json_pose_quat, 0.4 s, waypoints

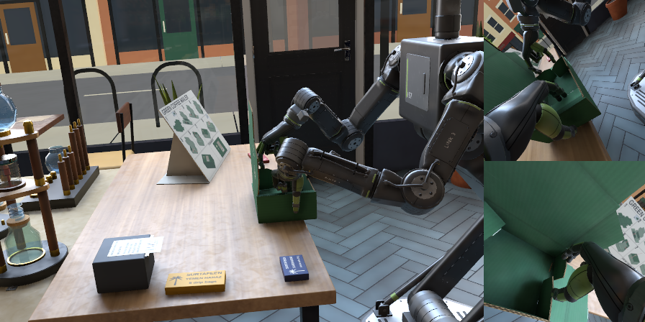R 497 -114 869, 2 1 -100, 99 -10 2, 66, tips 15 6 125, 24 87 125, 7 88 126, -10 40 66, -21 39 59. L 475 110 833, 0 -19 -98, 2 98 -19, 65, tips 15 -10 124, 24 -90 126, 6 -89 125, -9 -40 64, -22 -39 60. Base. Camera 642 1320 1329, -3 -96 -29, -100 5 -7
{"right": {"position": [0.497, -0.114, 0.869], "rotation": [0.003, 0.743, 0.669, 0.010], "gripper": 0.066, "thumb": [0.015, 0.006, 0.125], "index": [0.024, 0.087, 0.125], "middle": [0.007, 0.088, 0.126], "ring": [-0.010, 0.040, 0.066], "little": [-0.021, 0.039, 0.059]}, "left": {"position": [0.475, 0.110, 0.833], "rotation": [0.001, -0.009, -0.995, 0.094], "gripper": 0.065, "thumb": [0.015, -0.010, 0.124], "index": [0.024, -0.090, 0.126], "middle": [0.006, -0.089, 0.125], "ring": [-0.009, -0.040, 0.064], "little": [-0.022, -0.039, 0.060]}, "base": [0.000, 0.000, 0.000]}

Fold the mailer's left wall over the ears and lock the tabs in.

{"right": {"position": [0.495, -0.115, 0.859], "rotation": [0.007, 0.742, 0.670, 0.010], "gripper": 0.070, "thumb": [0.016, 0.002, 0.124], "middle": [0.006, 0.087, 0.126], "little": [-0.021, 0.039, 0.060]}, "left": {"position": [0.475, 0.109, 0.822], "rotation": [0.004, -0.007, -0.999, 0.033], "gripper": 0.059, "thumb": [0.015, -0.015, 0.124], "index": [0.023, -0.090, 0.126], "ring": [-0.010, -0.040, 0.066], "little": [-0.021, -0.039, 0.060]}, "base": [0.000, 0.000, -0.001]}
